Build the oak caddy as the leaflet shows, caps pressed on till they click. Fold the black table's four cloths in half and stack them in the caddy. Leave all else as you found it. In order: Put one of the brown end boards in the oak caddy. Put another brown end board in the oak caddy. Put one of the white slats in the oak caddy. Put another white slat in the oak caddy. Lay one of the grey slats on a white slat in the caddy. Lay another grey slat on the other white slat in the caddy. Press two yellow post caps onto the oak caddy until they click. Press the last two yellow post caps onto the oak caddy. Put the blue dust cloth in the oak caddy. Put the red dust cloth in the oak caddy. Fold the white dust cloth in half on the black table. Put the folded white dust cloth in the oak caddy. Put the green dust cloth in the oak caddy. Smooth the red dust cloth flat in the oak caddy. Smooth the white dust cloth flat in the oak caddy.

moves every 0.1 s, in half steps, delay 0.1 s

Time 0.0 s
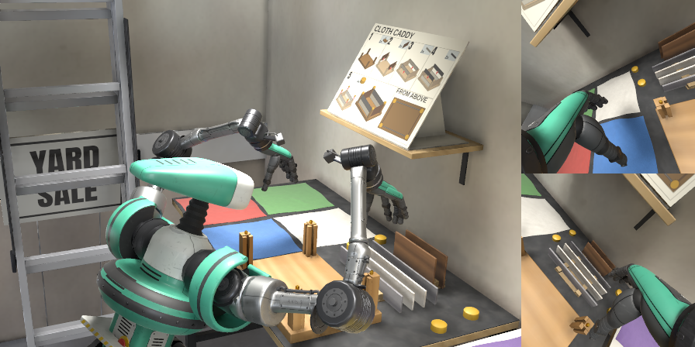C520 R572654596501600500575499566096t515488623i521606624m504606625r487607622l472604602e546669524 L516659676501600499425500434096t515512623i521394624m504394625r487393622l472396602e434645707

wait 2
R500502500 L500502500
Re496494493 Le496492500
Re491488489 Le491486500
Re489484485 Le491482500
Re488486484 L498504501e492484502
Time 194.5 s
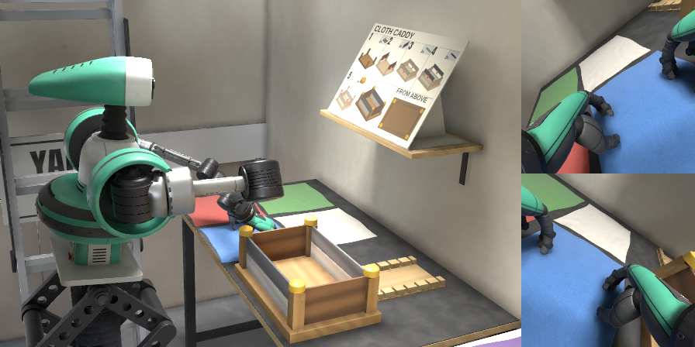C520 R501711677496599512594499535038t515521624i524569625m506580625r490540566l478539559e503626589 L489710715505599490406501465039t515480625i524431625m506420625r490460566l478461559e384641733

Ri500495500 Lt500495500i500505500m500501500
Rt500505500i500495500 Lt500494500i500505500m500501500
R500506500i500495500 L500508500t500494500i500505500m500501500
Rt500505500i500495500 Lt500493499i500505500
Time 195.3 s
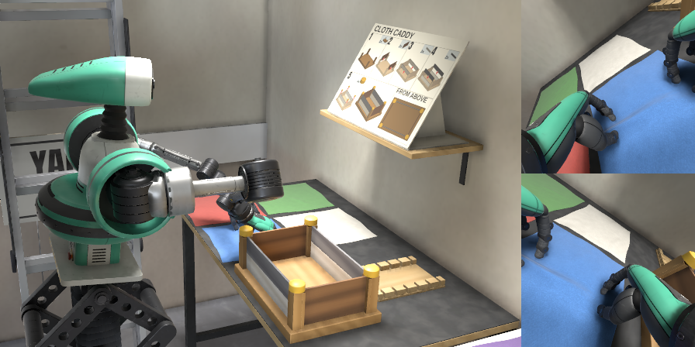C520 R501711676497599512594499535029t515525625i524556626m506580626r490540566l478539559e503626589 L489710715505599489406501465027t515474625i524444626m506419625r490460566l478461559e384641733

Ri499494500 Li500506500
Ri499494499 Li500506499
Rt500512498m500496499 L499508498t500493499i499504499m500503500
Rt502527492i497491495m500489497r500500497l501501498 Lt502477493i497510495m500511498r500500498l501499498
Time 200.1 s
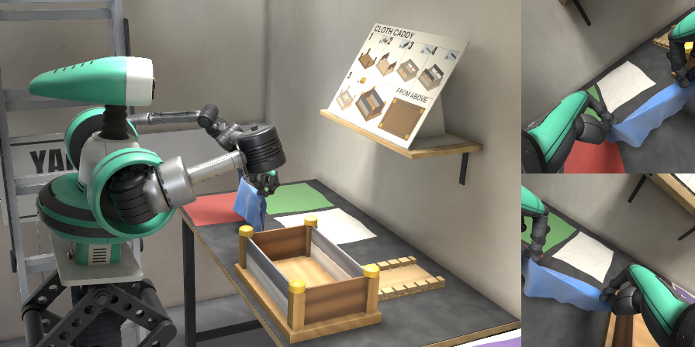C520 R501667677496599511594500534000t513554617i522543623m506560622r490543556l478542551e502604581 L489666715505599489406500465000t513452620i525452625m506438622r490457556l478458551e382631735

hold
hold
hold
hold
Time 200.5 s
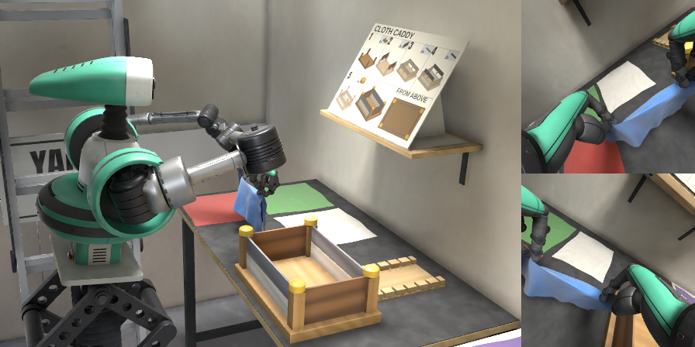C520 R501667677496599511594500534000t513554617i522543623m506560622r490543556l478542551e502604581 L489666715505599489406500465000t513452620i525452625m506438622r490457556l478458551e382631735

hold
hold
R501492497 L500490500
R502480495 L501480497
R504466491 L501466493
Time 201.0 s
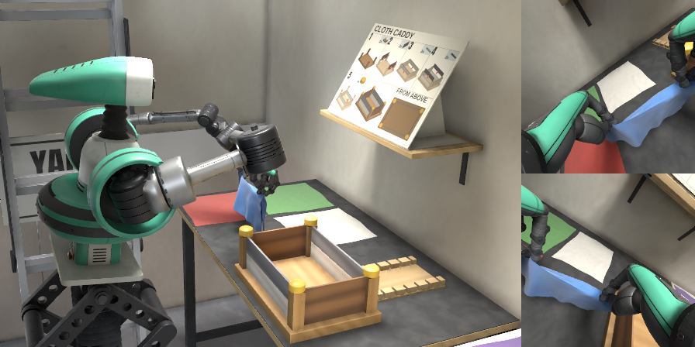C520 R502666676496599511594500534000t513554617i522543623m506560622r490543556l478542551e502604580 L489665715505599489406500465000t513452620i525452625m506438622r490457556l478458551e382631735

R506454490501498502500 L501454490
R507446487 L502444487
R509444483 L504442486500498500500e520488503
R511444475 L506444478
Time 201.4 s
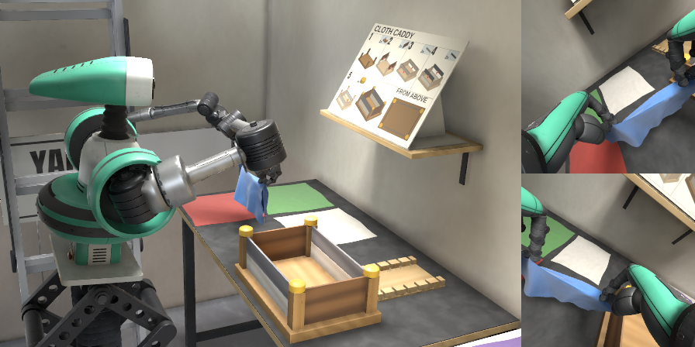C520 R503656674496599512594500535000t513554617i522543623m506560622r490543556l478542551e502600577 L489655712505599489406501465000t513452620i525452625m506438622r490457556l478458551e385630735

R514452464 L509450467
R520466454500498500500 L514464455498498501500
R523480446 L518476446
R525488442 L522488442
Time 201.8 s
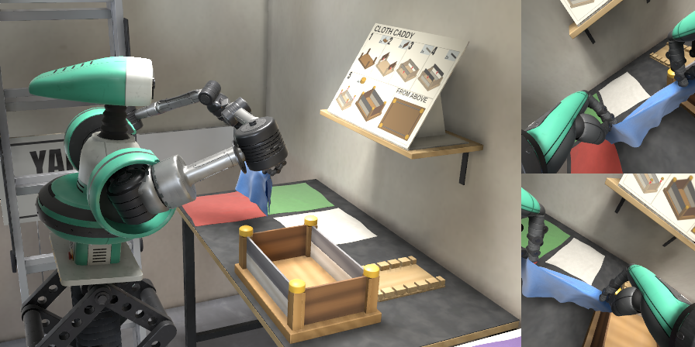C520 R506647666496599512593500536000t513554617i522543623m506560622r490543556l478542551e502597568 L491646704505599488407500464000t513452620i525452625m506438622r490457556l478458551e392629735

R524496441500498500500 L522494442502498499500
R524500441 L521498440
R524500441498498501500e496504436 L521498440500498500500
R524500441 L521498440
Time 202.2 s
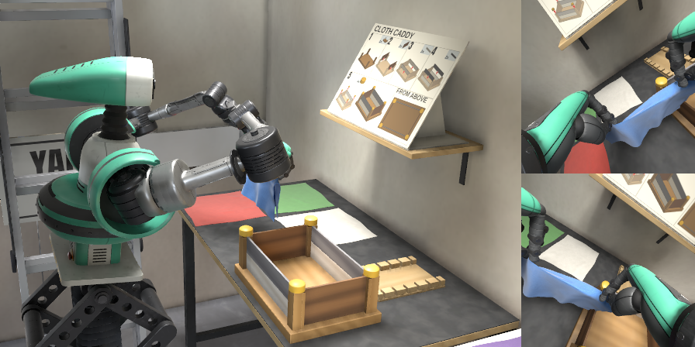C520 R511646654496599512593500537000t513554617i522543623m506560622r490543556l478542551e503598555 L496645691505599488407501463000t513452620i525452625m506438622r490457556l478458551e404630734

R524498441 L521498440500498500500
R524500441500498500500 L521500440
R524500441 L521498440500498500500e556488478
R523500439 L521498440
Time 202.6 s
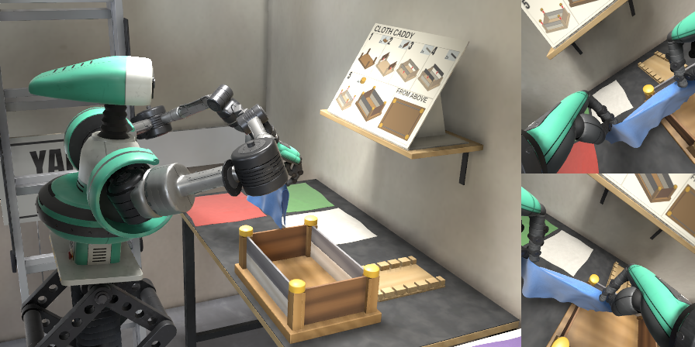C520 R517646641495599512592500539000t513554617i522543623m506560622r490543556l478542551e501600541 L501644679505599488408500462000t513452620i525452625m506438622r490457556l478458551e417630730

R523500439498498501500 L520500441
R521500440 L520500441
R520500441 L520500441500498500500
R520502441 L519502439
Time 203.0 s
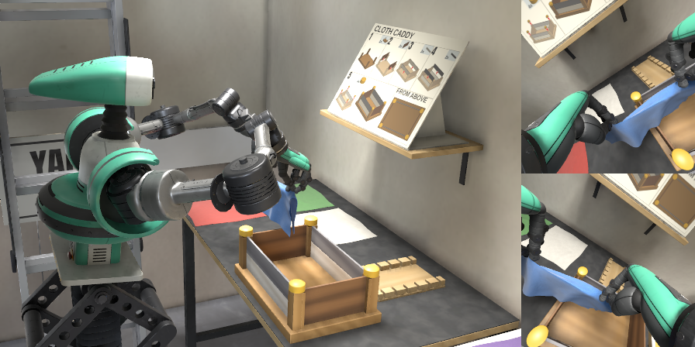C520 R521646628495599511592500540000t513554617i522543623m506560622r490543556l478542551e497605528 L505644666505599488408500461000t513452620i525452625m506438622r490457556l478458551e428628725

R519502439 L519504439
R519504439 L519502439
R519504439 L517502440
R519502439 L517504440e540488461
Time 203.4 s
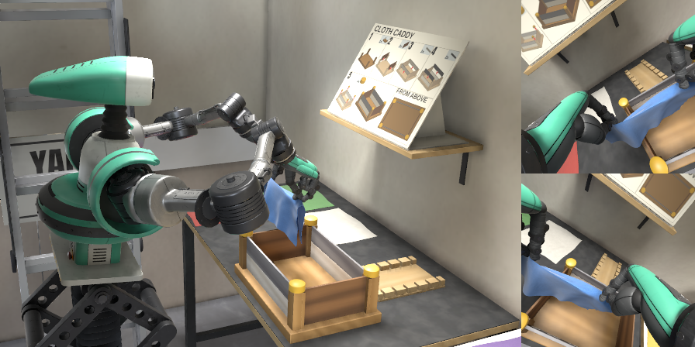C520 R526646615495599511592500540000t513554617i522543623m506560622r490543556l478542551e492610517 L510644653505599488408500460000t513452620i525452625m506438622r490457556l478458551e439627717

R517502440500500500500e465520458 L519504439502500499500
R519502439e463520459 L517502440
R519502439e463520463 L516502438
R517506440e463520466 L516508438
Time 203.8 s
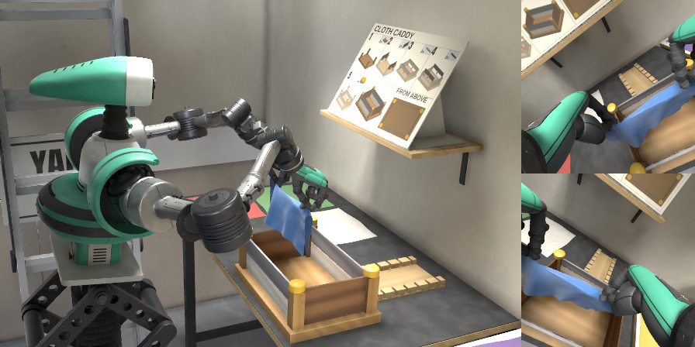C520 R530647602495599512592500540000t513554617i522543623m506560622r490543556l478542551e484615507 L514645640505599489408500460000t513452620i525452625m506438622r490457556l478458551e448624708

R515512441 L515512441
R508526449 L507524450e519490469
R499538462 L499540462e509490483
R492542477 L492544477e503504494
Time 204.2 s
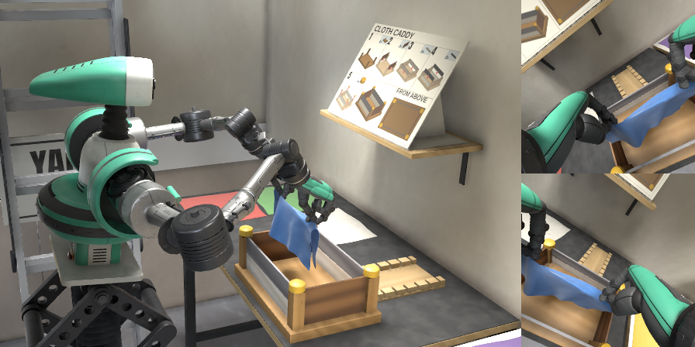C520 R532651591495599512592500540000t513554617i522543623m506560622r490543556l478542551e476620500 L516649628505599489408500460000t513452620i525452625m506438622r490457556l478458551e454623699

R490538490 L490540490e499514503
R492528498 L489532497
R495518498 L493520499
R499508498
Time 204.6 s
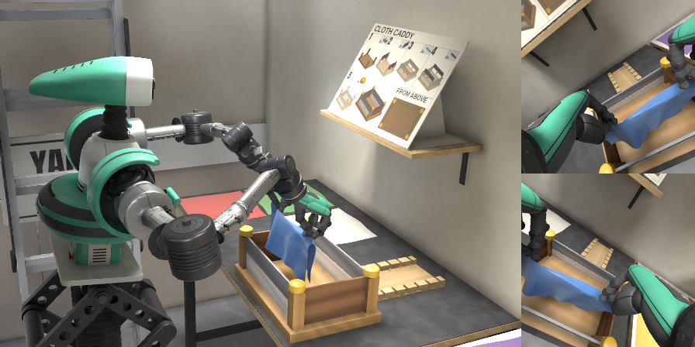C520 R530659589495599511592500540000t513554617i522543623m506560622r490543556l478542551e472623497 L514657626505599489408500460000t513452620i525452625m506438622r490457556l478458551e454625698

hold
hold
L500502500
hold
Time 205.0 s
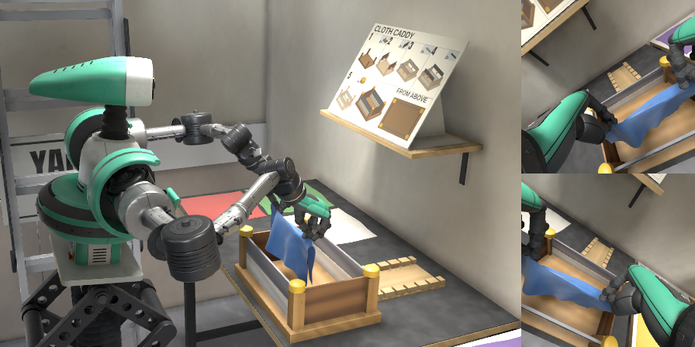C520 R530659588495599511592500540000t513554617i522543623m506560622r490543556l478542551e471624497 L514657626505599489408500460000t513452620i525452625m506438622r490457556l478458551e454625698

hold
hold
hold
hold
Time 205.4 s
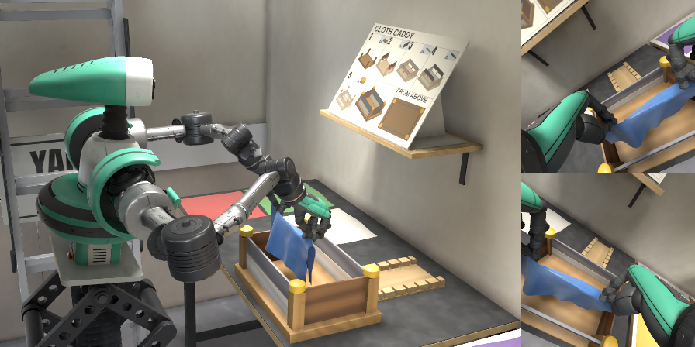C520 R530660588495599511592500540000t513554617i522543623m506560622r490543556l478542551e471624497 L514657625505599489408500460000t513452620i525452625m506438622r490457556l478458551e455625698

hold
hold
hold
hold
hold
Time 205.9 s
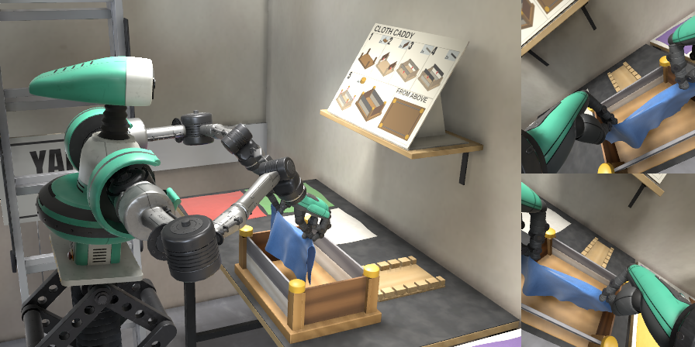C520 R530660588495599511592500540000t513554617i522543623m506560622r490543556l478542551e471624497 L514657625505599489408500460000t513452620i525452625m506438622r490457556l478458551e455625698

hold
R498502501 L497504502
R496506500 L496510500
R495512498 L495516498
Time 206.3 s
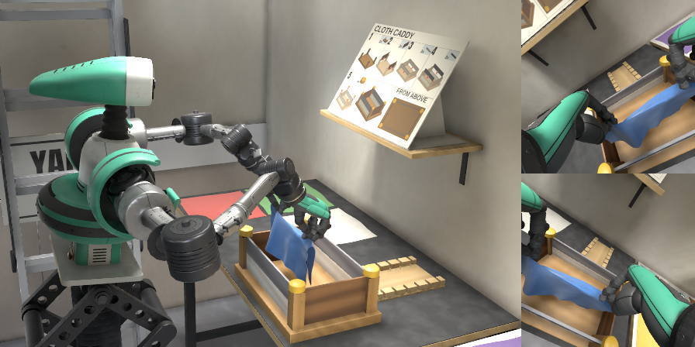C520 R530660588495599511592500540000t513554617i522543623m506560622r490543556l478542551e471624497 L514658626505599489408500460000t513452620i525452625m506438622r490457556l478458551e454625698

R493516499 L492520498
R490520499 L490522499
R490522499 L490524499500502500500
R489522497 L489526497
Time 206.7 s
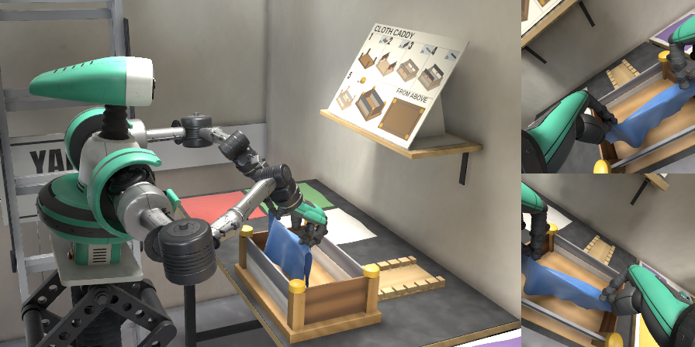C520 R528664588495599511592500540000t513554617i522543623m506560622r490543556l478542551e470625496 L512662625505599489408500460000t513452620i525452625m506438622r490457556l478458551e454627699

R486524496 L486526496
R486522496 L485524494
R485520494 L485524494
R485520494 L483522494
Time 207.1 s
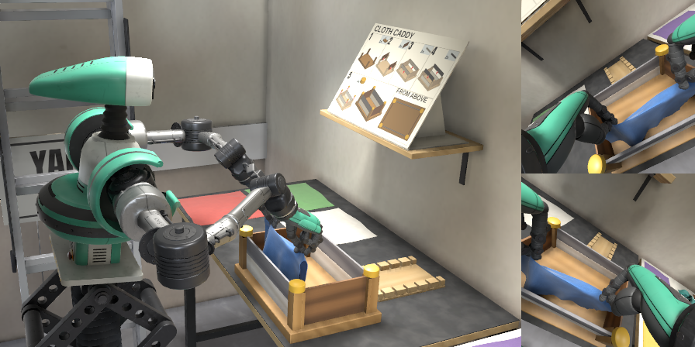C520 R525669587495599511592500540000t513554617i522543623m506560622r490543556l478542551e467626495 L510667624505599489408500461000t513452620i525452625m506438622r490457556l478458551e454630699

R484518495 L483520494
R484518493 L483520494
R484520493 L483520494
R488520495 L484522493e500502500
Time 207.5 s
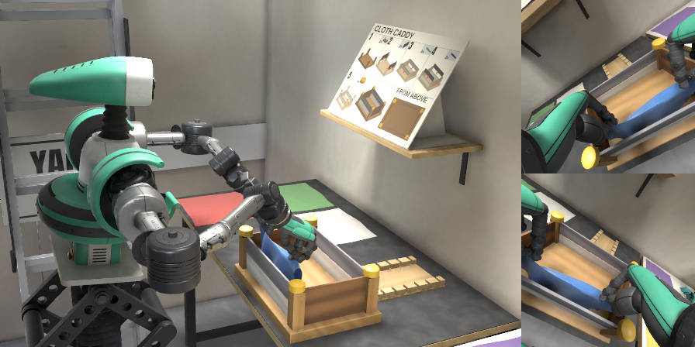C520 R522673586495599512592500540000t513554617i522543623m506560622r490543556l478542551e464628493 L506672623505599489408500461000t513452620i525452625m506438622r490457556l478458551e453633699

R494520497 L488522495
R503520501498500501500 L501520502498500501500
R515518506497500504500 L511518508499500503500
R521516509 L519516510499500503500
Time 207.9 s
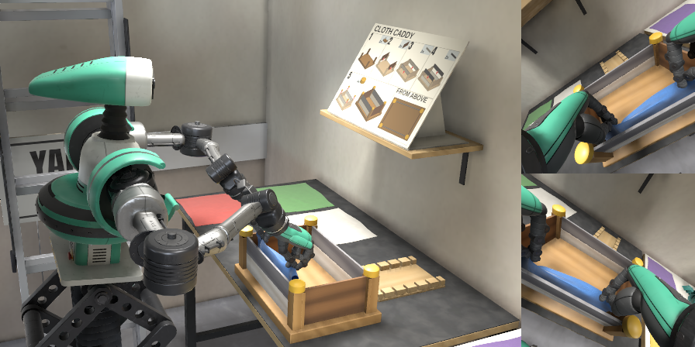C520 R521678585494599511592501540000t513554617i522543623m506560622r490543556l478542551e463628493 L505677622504599488408499461000t513452620i525452625m506438622r490457556l478458551e453634699

R521514509499500503500 L522516511499500503500
R520514507 L521516509499500503500
R520514507498500501500 L519514510499500503500
R520516507498500501500 L519516510499502503500
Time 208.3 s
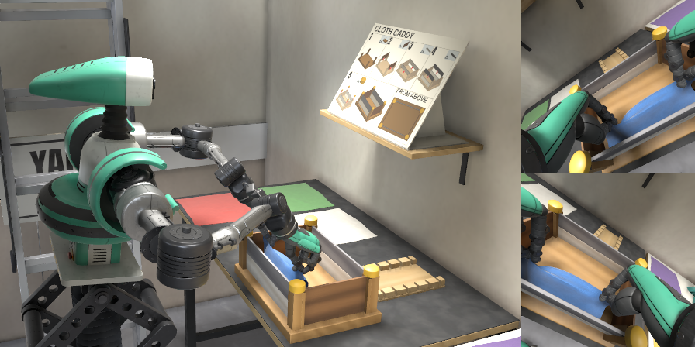C520 R526681587492599510592503540000t513554617i522543623m506560622r490543556l478542551e468627495 L510680624502599488408497461000t513452620i525452625m506438622r490457556l478458551e453636699

R520516507499500503500 L520518512
R520516507 L520518512498500501500
R517516506 L519516510499500503500
R517518506498500501500 L519518510499500503500
